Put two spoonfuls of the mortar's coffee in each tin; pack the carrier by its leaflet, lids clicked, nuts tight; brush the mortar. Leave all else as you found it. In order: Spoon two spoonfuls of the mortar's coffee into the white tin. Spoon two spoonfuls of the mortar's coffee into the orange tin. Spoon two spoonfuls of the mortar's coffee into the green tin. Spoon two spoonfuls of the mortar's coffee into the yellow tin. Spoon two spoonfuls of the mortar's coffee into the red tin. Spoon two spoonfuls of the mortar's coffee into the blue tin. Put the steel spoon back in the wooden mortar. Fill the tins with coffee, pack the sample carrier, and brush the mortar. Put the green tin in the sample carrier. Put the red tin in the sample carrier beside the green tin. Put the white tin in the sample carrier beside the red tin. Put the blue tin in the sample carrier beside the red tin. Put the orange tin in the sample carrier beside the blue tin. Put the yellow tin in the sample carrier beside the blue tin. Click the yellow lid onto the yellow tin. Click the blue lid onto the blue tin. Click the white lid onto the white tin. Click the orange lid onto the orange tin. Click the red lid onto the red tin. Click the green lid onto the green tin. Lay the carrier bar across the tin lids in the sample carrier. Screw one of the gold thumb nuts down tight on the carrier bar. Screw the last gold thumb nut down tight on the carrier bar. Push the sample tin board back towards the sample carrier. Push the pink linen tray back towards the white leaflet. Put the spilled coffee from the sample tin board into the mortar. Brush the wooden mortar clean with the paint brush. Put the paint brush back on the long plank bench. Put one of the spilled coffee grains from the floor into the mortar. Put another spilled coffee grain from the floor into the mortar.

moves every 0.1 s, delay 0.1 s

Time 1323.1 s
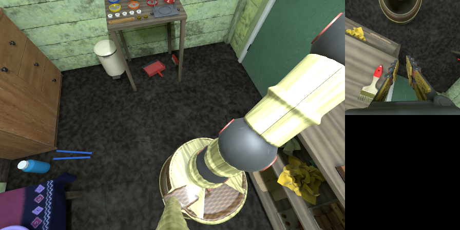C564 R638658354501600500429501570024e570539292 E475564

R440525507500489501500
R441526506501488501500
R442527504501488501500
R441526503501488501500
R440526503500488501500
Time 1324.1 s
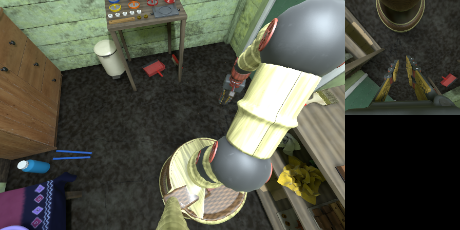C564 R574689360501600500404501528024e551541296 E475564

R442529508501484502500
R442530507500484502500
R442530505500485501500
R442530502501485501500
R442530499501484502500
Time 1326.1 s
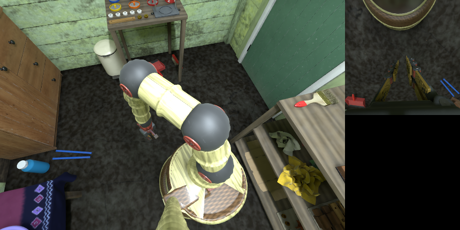C564 R463762325501600500436501423024e478590313 E475564

R468538457500486502500
R471540457500486501500
R474540457500486501500
R477541456500487501500
R479543457500487501500
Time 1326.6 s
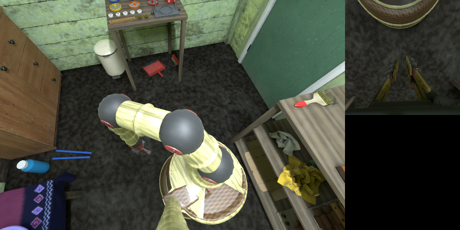C564 R449785301500600500458500409024e459611297 E475564

R482546458500487501500
R484548460500488501500
R484551465500490501500
R481553471500491501500
R474554483500494501500
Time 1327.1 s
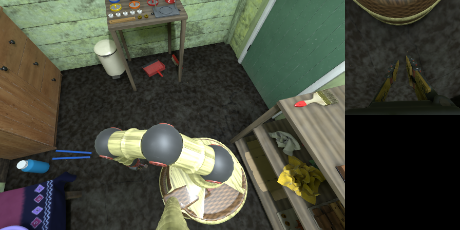C564 R440812282501600500478500402024e450639279 E475564

R466552495500497502500
R460549503
R459545506
R461542507500500501500
R466539507
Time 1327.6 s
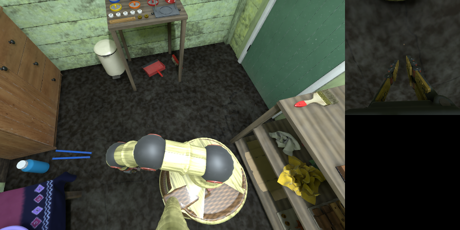C564 R422837282501600500481500402024e449663277 E475564

R477530505e513546500
R488519503
R496508501
R499502501
R499499500
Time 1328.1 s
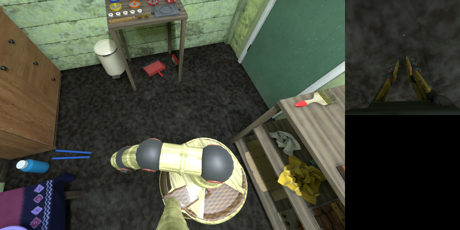C564 R414849284500600500481500402024e453682277 E475564

hold
R500498500
hold
R501498500
R503498500
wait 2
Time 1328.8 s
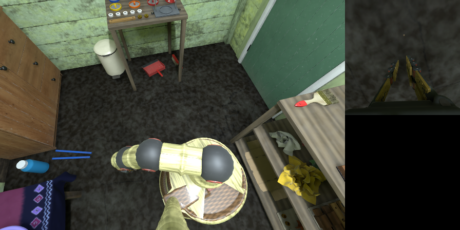C564 R415849284500600500481500402024e453682277 E475564

hold
B502498503
B507491514
B515480530
B522470545
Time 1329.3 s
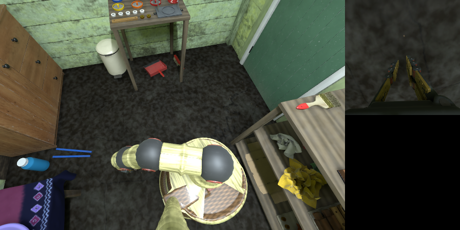C564 R415849285500600500481500402024e454682279 E475564

B528463557
B533459564
B535457567
B533458566
B530461560
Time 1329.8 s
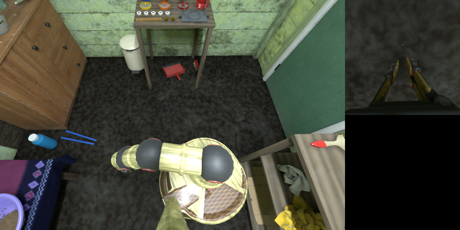C564 R414849284500600500481500402024e452682277 E475564

B524468549
B517477534
B509488518
hold
hold
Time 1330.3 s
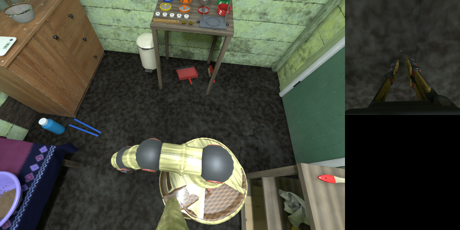C564 R414849283500600500481500402024e453682276 E475564

hold
hold
R502505500
R505515501
R509530501
